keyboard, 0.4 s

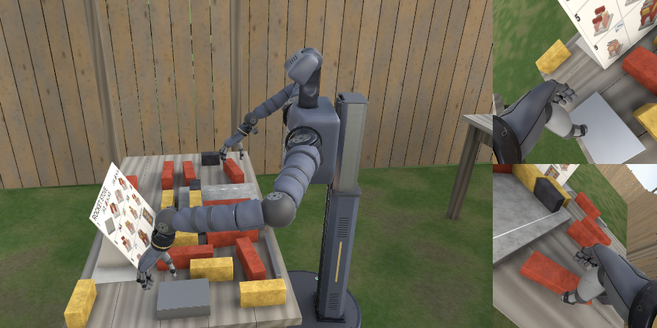R -67 845 1853, 0 100 0, -94 0 -35, 72, tips 15 3 125, 21 90 126, 4 90 126, -12 91 122, -27 92 108. L -255 836 959, 31 95 4, 95 -31 0, 60, tips 15 -10 125, 21 -84 125, 4 -85 125, -13 -85 121, -28 -87 109. Base. Camera 951, 0 43 90, 100 0 0

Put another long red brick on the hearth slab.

R> f20 x8 thumb 0 5 0 index 0 -4 0 middle 0 -5 0 ring 0 -5 0 little 1 -8 0 L> r1
